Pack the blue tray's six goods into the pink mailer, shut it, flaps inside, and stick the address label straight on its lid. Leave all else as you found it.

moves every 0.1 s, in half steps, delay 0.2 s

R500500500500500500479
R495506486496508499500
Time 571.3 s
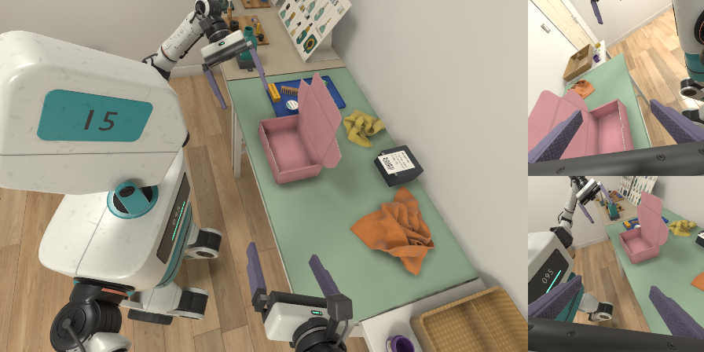C559 R523637287487560579595529493128e483642198 L500648403545554429412541475128e421668446

R492514462493522496460
R486520438488536491460
R481526418484544489460
R479528409482550489460
R478530407480552488477
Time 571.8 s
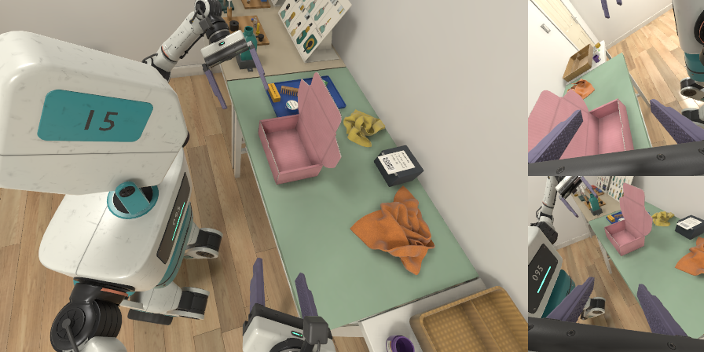C559 R521641276506565575593523472071e473643191 L500648403545554429412541475128e421668446

R476530404480550488500
R476530404482550489500
R481524418484544491500
R486518438487532494500
R492510462492518498500
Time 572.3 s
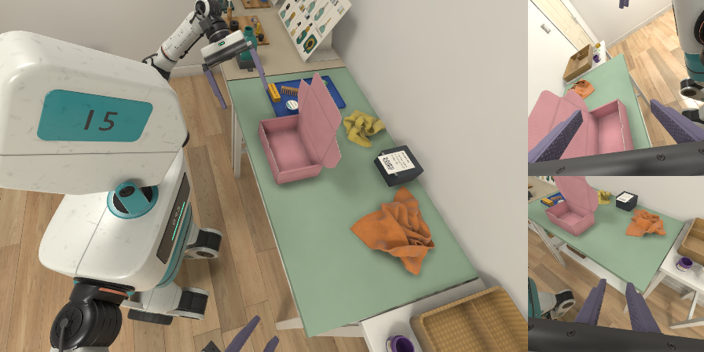C559 R514649250547573550569505428038e443647178 L500648403545554429412541475128e421668446

R496504484496508499500
hold
hold
hold
B500500502
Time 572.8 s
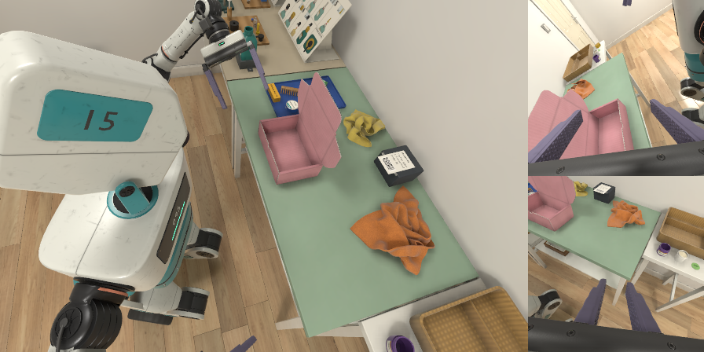C559 R513651243554574540560500420038e434649177 L500648403545554429412541475128e421668446

B500500506
B500500512
B500500519
B500500525
R499500502 B500500531
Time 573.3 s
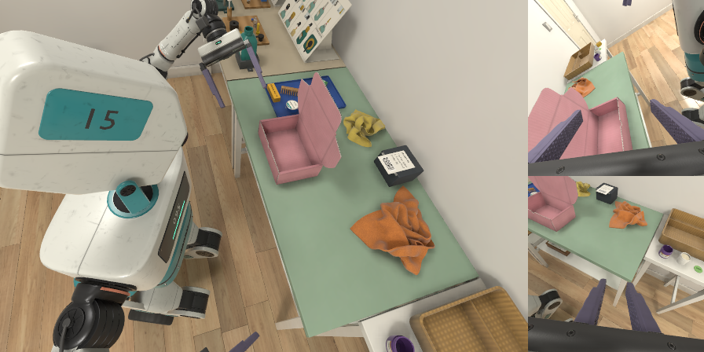C559 R515651247552574542563500422038e439649177 L497648406548554431413541472128e416668445

B500500536
R501500502500498500500 L498500501 B500500542
B500500547
B500500552
B500500556
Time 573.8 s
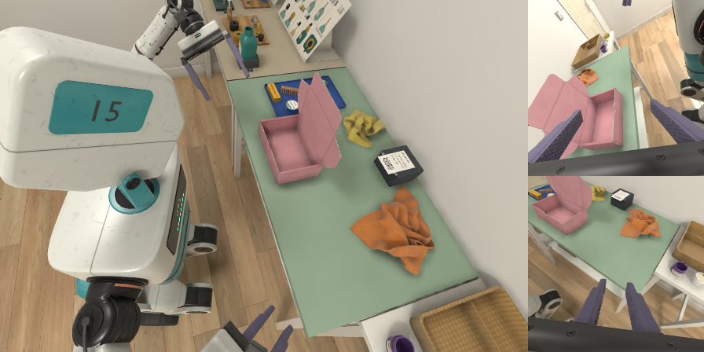C559 R524651259546574549573500432038e455649180 L485648414557554438418541461128e402668443

B500500561
B500500565
B500500569
B500500572
B500500575
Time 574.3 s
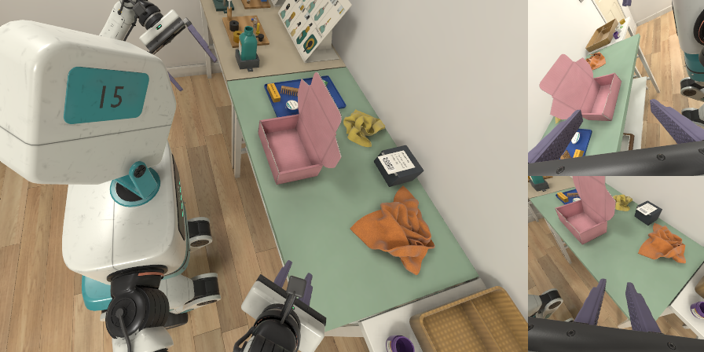C559 R534651283533574558587500451038e485649190 L460648425570554453429541443128e373669434

B500500577
B500500579
B500500580
B500500581
B500500582
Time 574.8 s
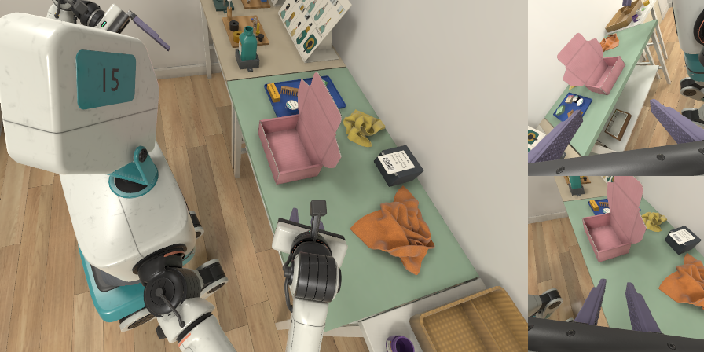C559 R539651317514574566598500479038e519649212 L426648430580554476449541424128e341669414

B500500583
B500500582
B500500581
B500500580
B500500579
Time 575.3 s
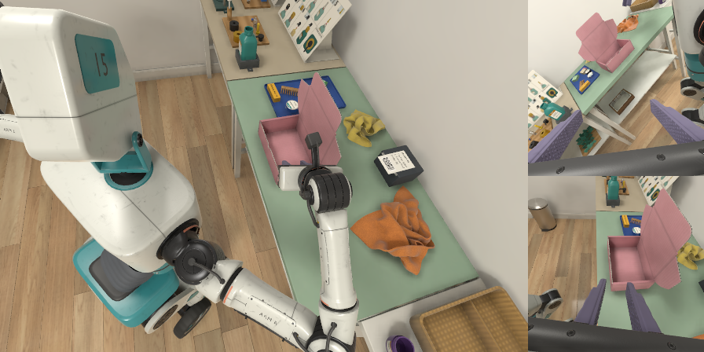C559 R532651356491574566599500514038e551649255 L386648423584554505479541411128e310669374

B500500576
B500500573
L500500500 B500500570
B500500567
B500500563
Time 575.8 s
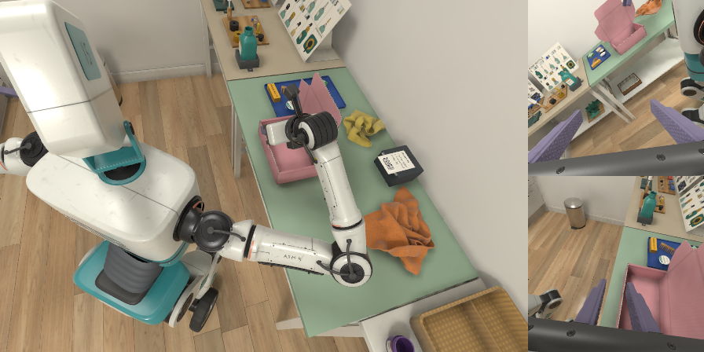C559 R517651382473574562592500540038e562649286 L359648408579554527503541409128e300669345

B500500559
B500500555
B500500550
B500500544
B500500539
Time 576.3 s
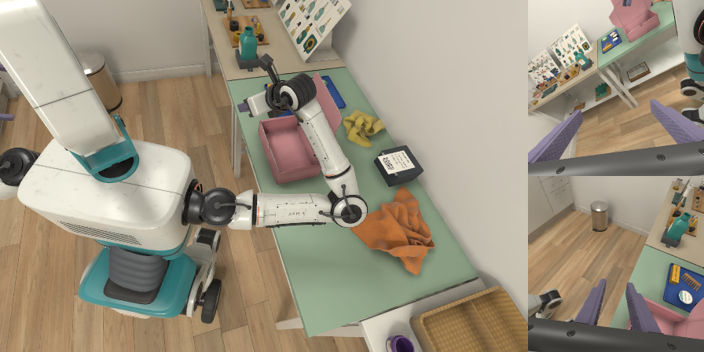C559 R499651401460574554580500560038e565649320 L339648390571554545524541412128e296669314

B500500534
B500500528
R502500499 L501500502 B500500522
B500500516
B500500509
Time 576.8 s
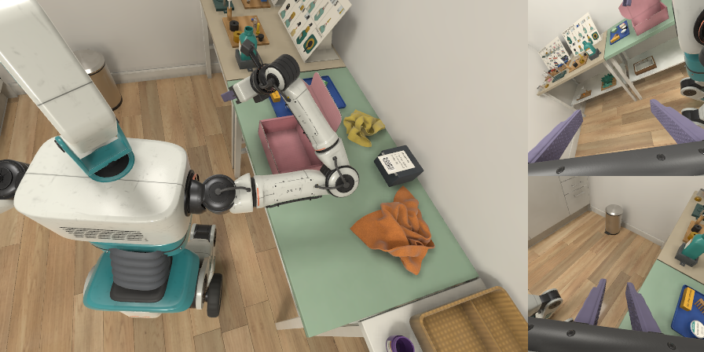C559 R487651410453574548571500570038e563649340 L330648378564554554536541416128e298669295

hold
B501500497
B503500489
B504500481
B506500473
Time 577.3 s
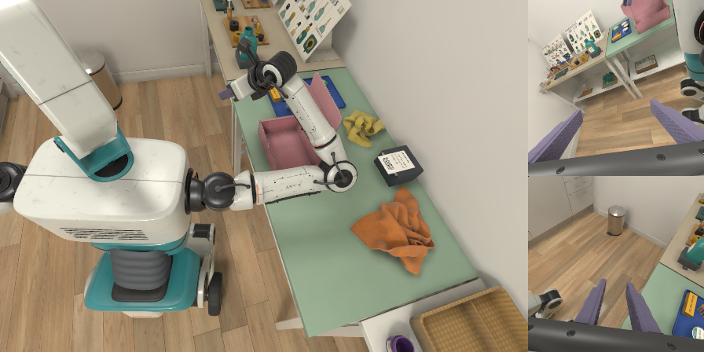C559 R486651411452574547570500571038e563649344 L329648377564554555537541417128e299668291

R501500498500502500500 L502500501 B508500465
R502500501 B510500458
R502500501 B511499452
B512499446
B514499441
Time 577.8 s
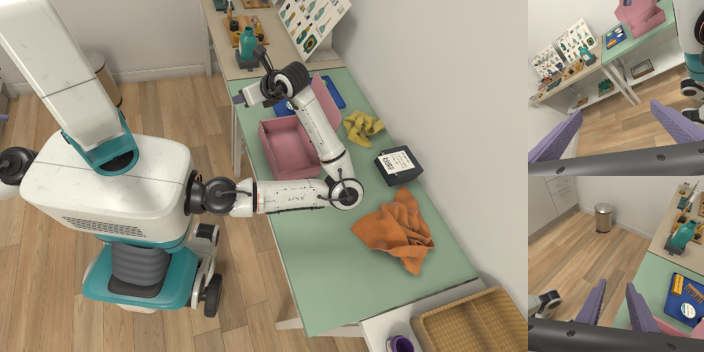C559 R498651407459574554580500561038e565649331 L339648393570554546526541412128e297668310

R500500500 L499500502 B515499435
L501500502 B516499431
B516499427
R501500498 B517499424
B518499422
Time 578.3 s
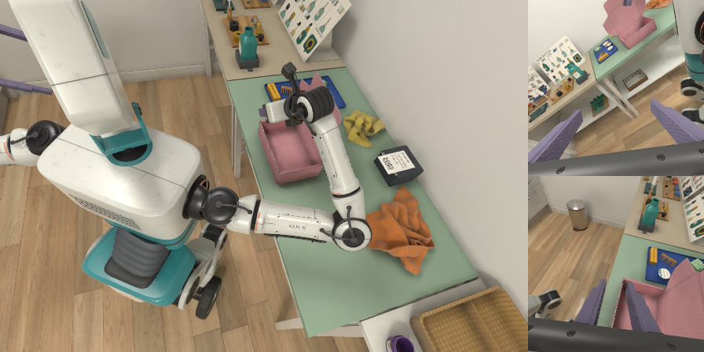C559 R522651393476574563593500536038e565649299 L365648424580554525500541409128e302668358

B518499420
B518498420
B518498420
B518499421
B518499422
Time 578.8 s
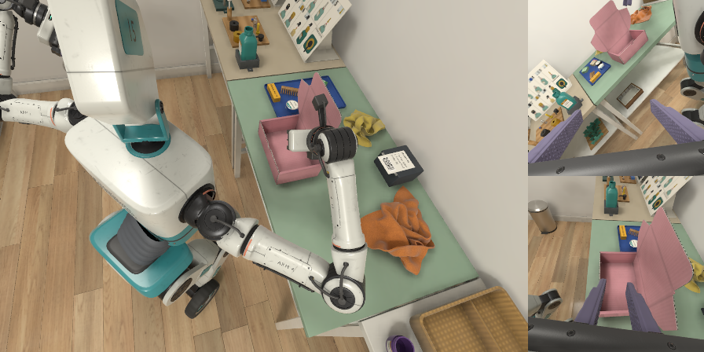C559 R541651372494574567600500509038e557649274 L398648446584554502475541412128e318668396

B517499425
B516499428
R500500500 B516499432
B515499436
B513499442
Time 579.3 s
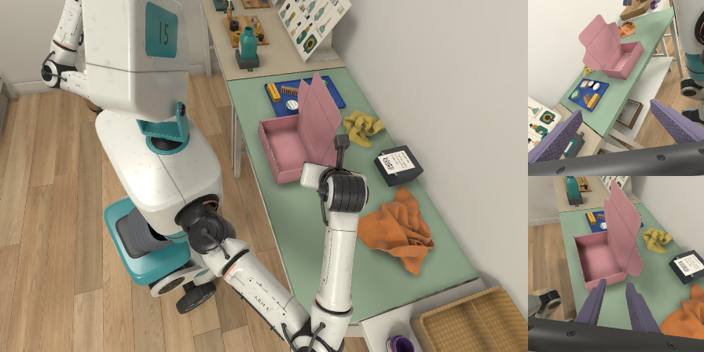C559 R553651346514574566598500480038e540649246 L439648458581554477451541423128e347668434

R500500500 B512499448
B511500454
B509500460
L498500501 B507500467
B505500475
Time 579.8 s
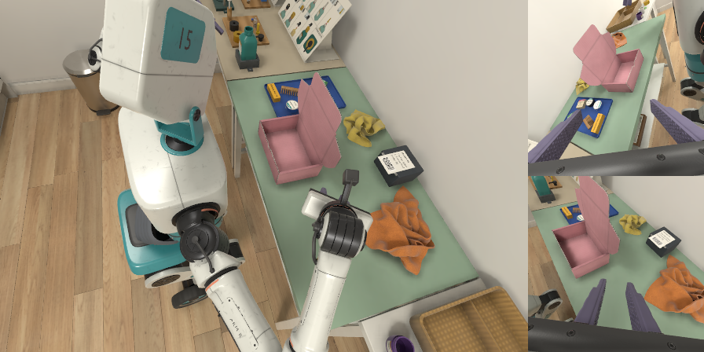C559 R558651326527574562592500460038e524649231 L469648459574554461436541435128e376668456

R499500502 B504500483
L498500501 B502500491
hold
hold
hold
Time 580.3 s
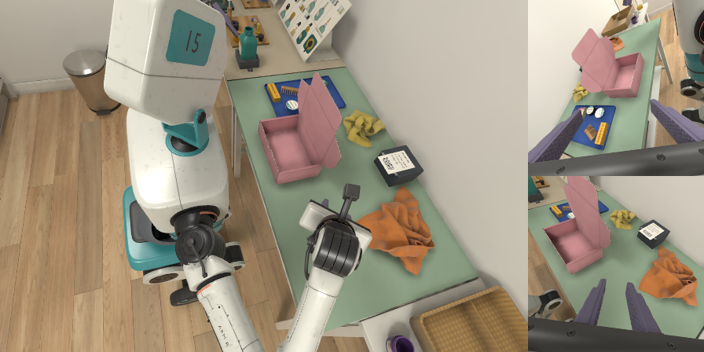C559 R558651319531574559588500453038e516649225 L479648458571554456431541440128e388668462

hold
L524508496499496502500
L552518493498492501500
L575528491497490503500
L588532491496488505500
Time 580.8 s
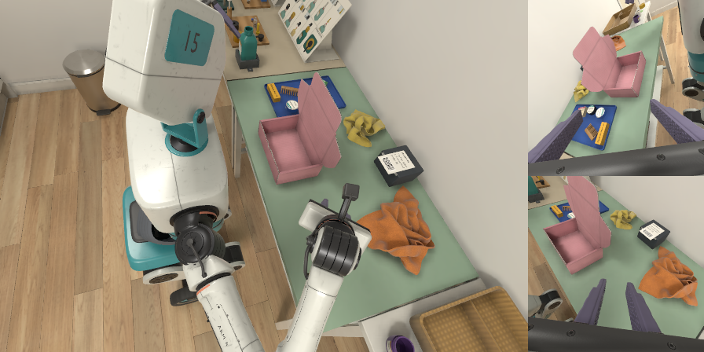C559 R558651319531574559588500453038e516649225 L482649458572555457432540438128e388668462

L594534488496486505500
L598534489497484503500
L598536489495482503500e539476531
L596536491495480505500e546478535
L594534499492470508500e550474536
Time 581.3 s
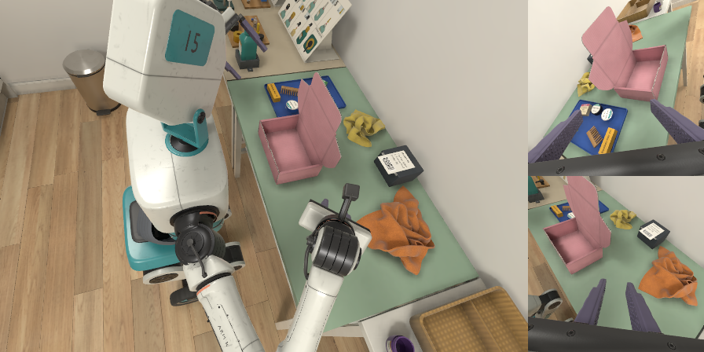C559 R558651319531574559588500453038e516649225 L510660455574557465440534427128e396661470

L587532507488458513500e560476537
L567524514488450515500
L546518521488448515500
L528512526486448515500
L517510528486446515500
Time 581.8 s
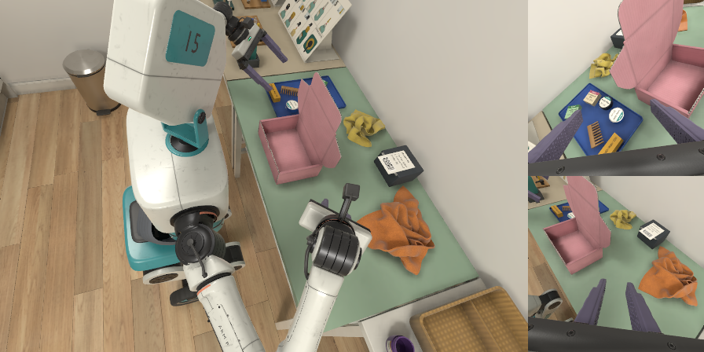C559 R558651319531574559588500453038e516649226 L530667456576563485465521409128e409656479

L512508526487446517500
L511508528487448517500
L509508527485448517500
L506508524485450517500e576486508
L505506520490458514500
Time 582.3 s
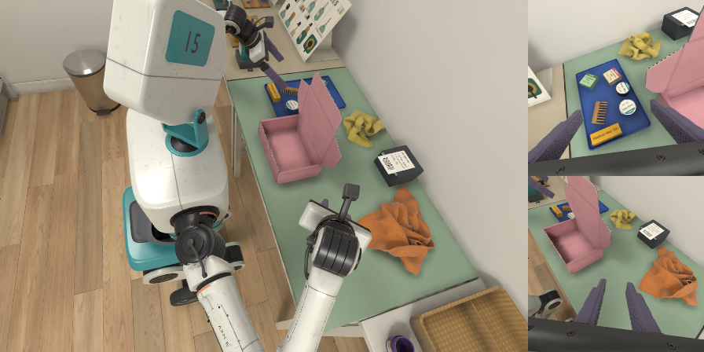C559 R558651319531574559588500453038e516649226 L534670464565575512513505401128e428654485

L505504514493468511500
L502504507496482505500
hold
hold
L505512497500516500489
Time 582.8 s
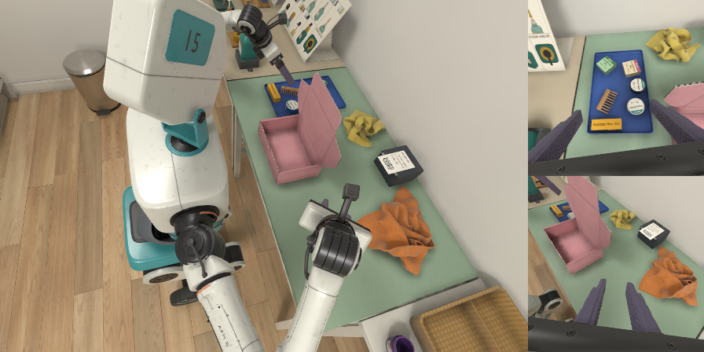C559 R558651319531574559588500453038e516649225 L535671468552582524541500409128e443651486

L510524494499528502476
L512530495499534502500
L515530492499536502463
L512530493499536502500
L512530493500536500468
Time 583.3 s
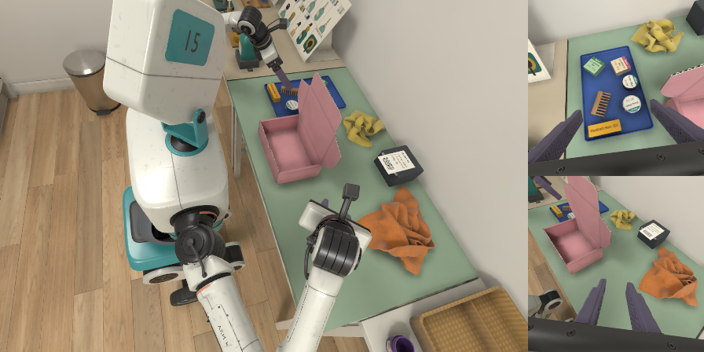C559 R558651319531574559588500453038e516649225 L538677466555583510518501402111e438654486

L512532493500536500500
L510532492500536500496
L510530492499536502500
L510530492499536502500
L510532492500536500500
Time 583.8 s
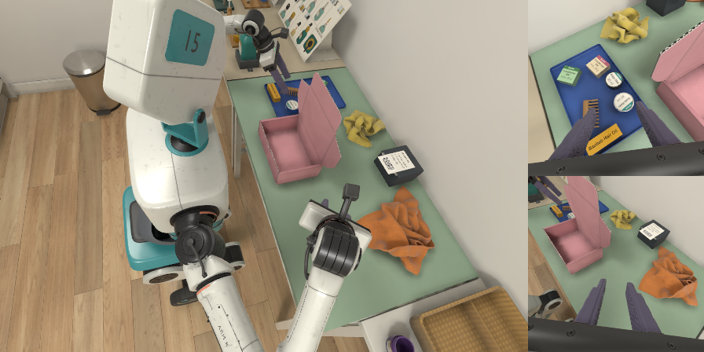C559 R558651319531574559588500453038e516649225 L541685464555583493486501401075e435655486

L510530494500536500500
L510526494499532502500
L507524496499526502500
L503514497500516500500
hold
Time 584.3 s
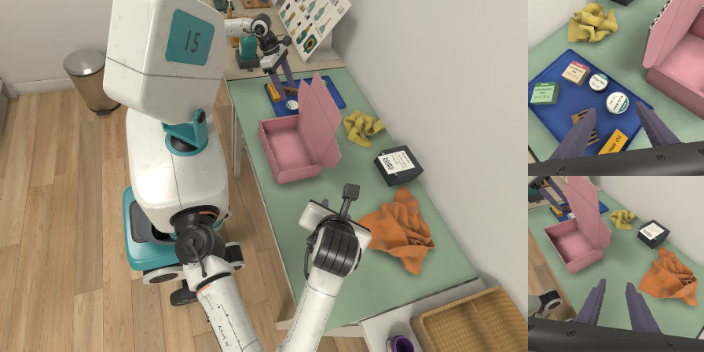C559 R558651319531574559588500453038e516649225 L543693463548584475454500411075e438657486

hold
L510516494
L520534489
L523544485
L523544485
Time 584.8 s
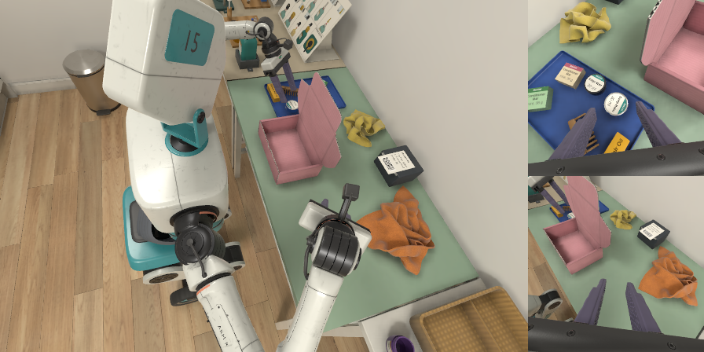C559 R558651319531574559588500453038e516649225 L546698461547584473450500413075e441659486

L522538489
L517530490
L510516494
hold
L500500500
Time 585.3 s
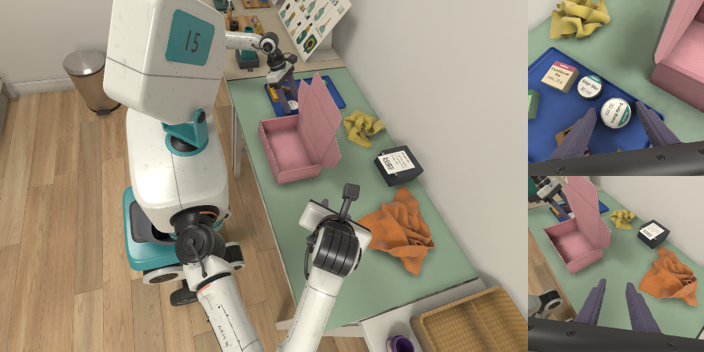C559 R558651319531574559588500453038e516649225 L551707458547584473450500413075e445661486

L500500500500500500474
hold
hold
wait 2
L500500500500500500492
L500498500
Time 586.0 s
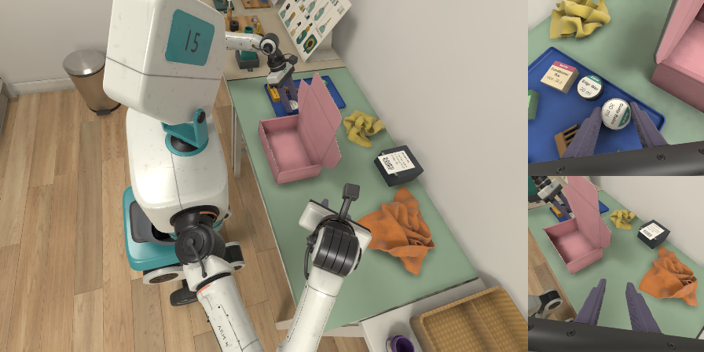C559 R558651319531574559588500453038e516649225 L551707458547584473450500413053e445661486

L498482501
L495464503500500500504e499482502
L485450508e492484500
L475440516e479486502
L466438520
L463440521
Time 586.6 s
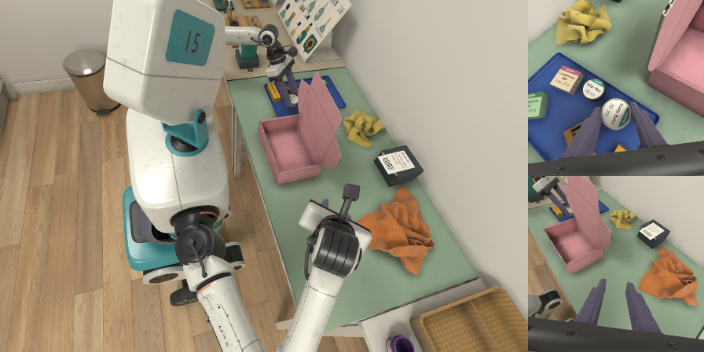C559 R558651319531574559588500453038e516649225 L548697460547584473451500413053e443658486

L471456517
L480472511
L490486506
hold
hold
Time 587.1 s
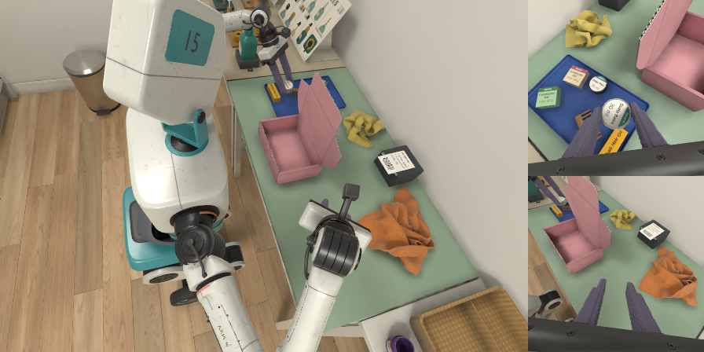C559 R558651319531574559588500453038e516649225 L541686464547584473450500413053e438656486

L492502477500492500500
L486504453500484500500
L492502429500476500500
L505500412500470500500
L518500403500470500500
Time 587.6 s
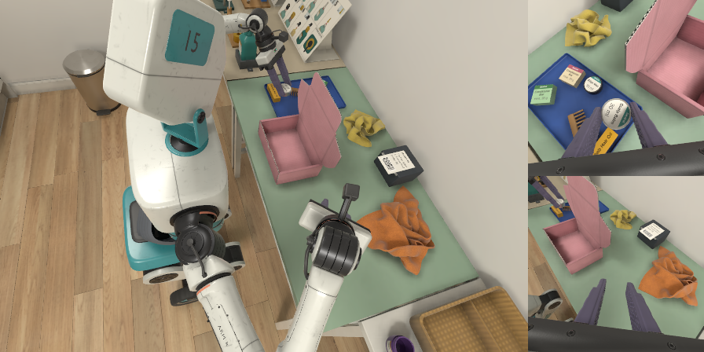C559 R558651319531574559588500453038e516649225 L539687457549584477458500409053e436656486

L522498402498470499500
L524498405498470499500
L524498405498470499500e610484482
L524498405498470499500e623476467
L524498405500470500500e629468452
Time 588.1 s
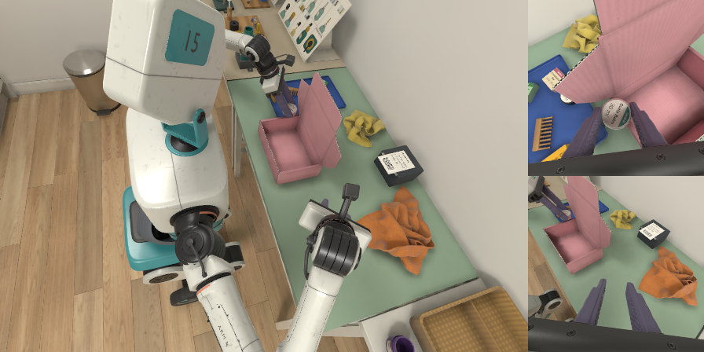C559 R558651319531574559588500453038e516649225 L545686427554584494489500401053e460654484

L524498405500470500500e632466432
L523498407498468499500
L523506407498470499500
L525518416500474500500e591470409
L525542445500482500500e554482438
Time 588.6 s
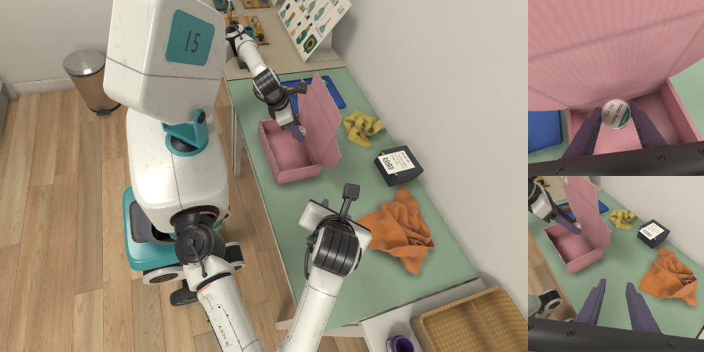C559 R558651319531574559588500453038e516649225 L551686404554584509516500401053e489647470

L523566477499490498500e524510473
L518570496
L512562501
L506552502
L500540500499500502511
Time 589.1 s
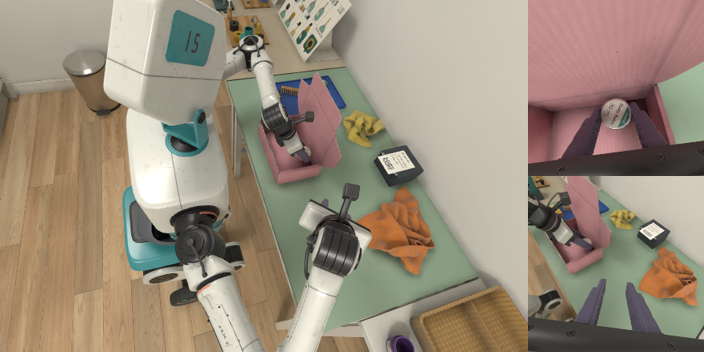C559 R558651319531574559588500453038e516649226 L557701394553584516528500404053e503646456

L498522501
hold
hold
hold
hold
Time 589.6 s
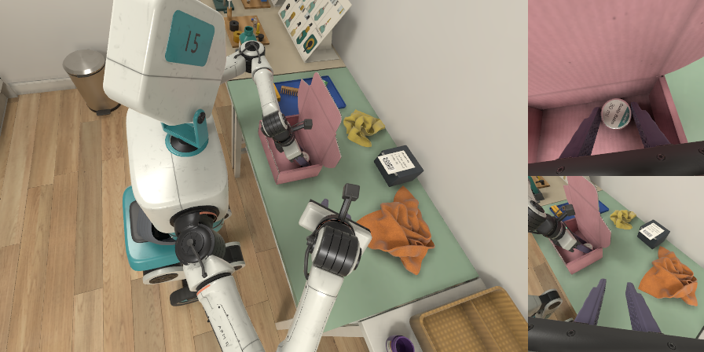C559 R558651319531574559588500453038e516649225 L557708394552584515528500404064e504651456

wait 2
L500478500
L498452499
L490432497
L482422497
L474420514500508500500
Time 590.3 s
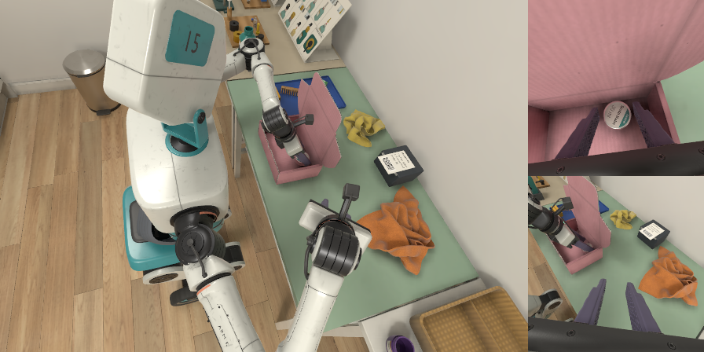C559 R558651319531574559588500453038e516649225 L557701394552584515528500404064e504648456

L467430537500516500500
L465460561501524498500
L468488580501530498500
L468502589500532500500e374530590
L468504589500532500500
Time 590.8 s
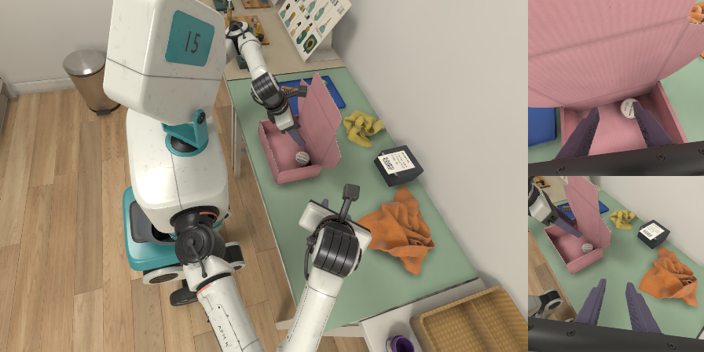C559 R558651319531574560589500453038e516649225 L548684404555583508514500401064e493642466

L468502589500532500500
L470504589500534500500
L480504590500534500500
L492502589501534498500
L506502586501536498500
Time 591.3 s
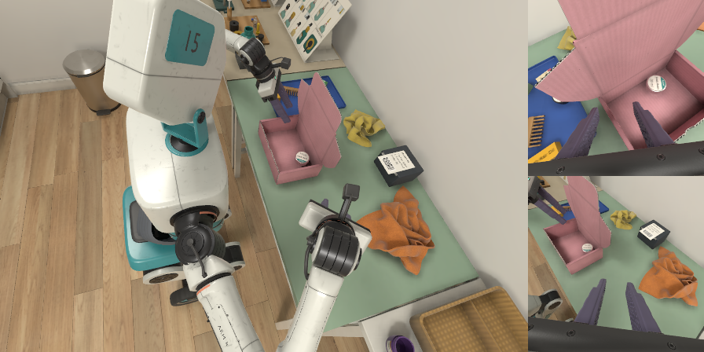C559 R558651319531574560589500454038e516649225 L539685431554583487479499402064e448653486

L519504584501536498500
L536504580501534498500
L547504577502534499500
L557504573502534499500
L562508569502532499500
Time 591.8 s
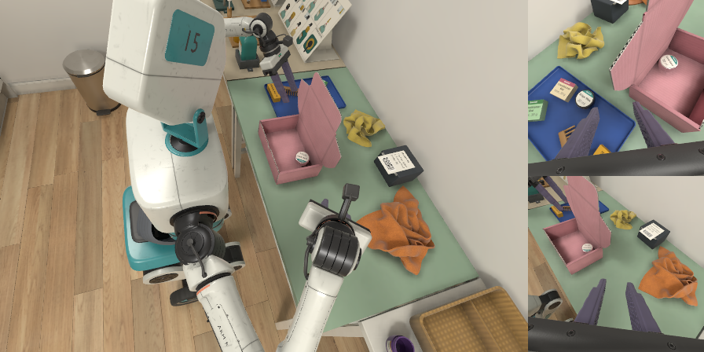C559 R558651319531574559588500453038e516649225 L546685454548582469447499415064e444656486

Re500500500 L563520559502530499500e582498489
L561532543502526499500
L546536521502516499500
L527538501
L512522495
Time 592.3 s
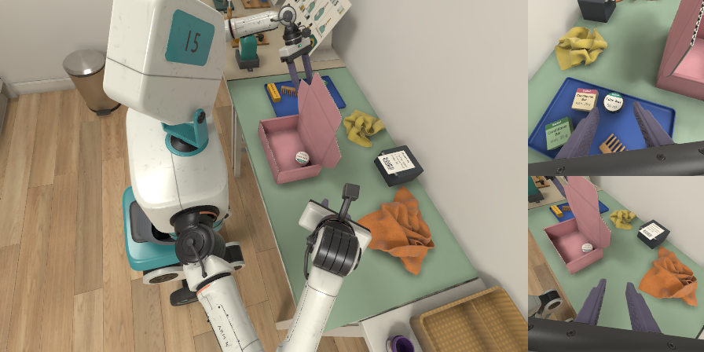C559 R558651319531574559588500453038e516649225 L561691468540581457428499431064e461656484

L503508497
hold
hold
L507516489
L515534481
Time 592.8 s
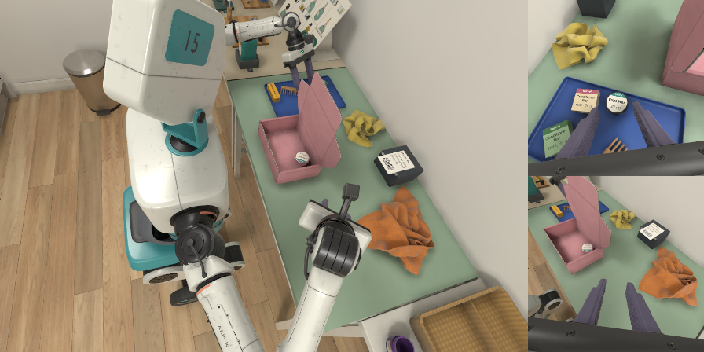C559 R558651319531574559588500453038e516649225 L563695467540582458427500432064e465658483

L520542479
L518540478
L516536479
L515532483
L509518490
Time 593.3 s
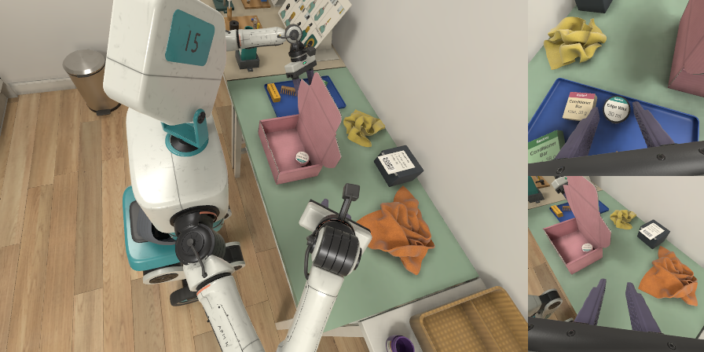C559 R558651319531574559588500453038e516649225 L568705462539582458427500431064e467661482

hold
hold
L499500502500500500484
hold
hold
